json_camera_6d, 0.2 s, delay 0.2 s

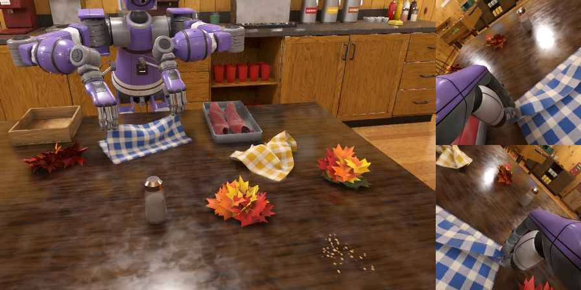R -336 -63 1063, 1 91 42, 57 34 -75, 0, tips 16 43 123, 22 56 125, 4 54 124, -12 50 121. L -155 -119 1178, 1 91 42, -46 -37 81, 0, tips 16 -45 122, 21 -57 125, 5 -53 124, -13 -52 121. Base. Camera 1258, 0 -90 -44
{"right": {"position": [-0.336, -0.063, 1.063], "rotation": [0.818, -0.251, 0.517, 0.575, 0.336, -0.746], "gripper": 0.000, "thumb": [0.016, 0.043, 0.123], "index": [0.022, 0.056, 0.125], "middle": [0.004, 0.054, 0.124], "ring": [-0.012, 0.050, 0.121]}, "left": {"position": [-0.155, -0.119, 1.178], "rotation": [-0.890, 0.203, -0.409, -0.457, -0.367, 0.810], "gripper": 0.000, "thumb": [0.016, -0.045, 0.122], "index": [0.021, -0.057, 0.125], "middle": [0.005, -0.053, 0.124], "ring": [-0.013, -0.052, 0.121]}, "base": [0.000, 0.000, 0.000]}

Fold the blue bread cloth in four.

{"right": {"position": [-0.346, -0.052, 1.085], "rotation": [0.818, -0.254, 0.516, 0.575, 0.353, -0.738], "gripper": 0.000, "thumb": [0.017, 0.059, 0.115], "index": [0.020, 0.044, 0.121], "middle": [0.005, 0.050, 0.123], "ring": [-0.012, 0.050, 0.121]}, "left": {"position": [-0.165, -0.108, 1.200], "rotation": [-0.890, 0.199, -0.410, -0.456, -0.387, 0.802], "gripper": 0.001, "thumb": [0.018, -0.057, 0.116], "index": [0.020, -0.046, 0.121], "middle": [0.005, -0.051, 0.122], "ring": [-0.013, -0.052, 0.121]}, "base": [0.000, 0.000, 0.000]}
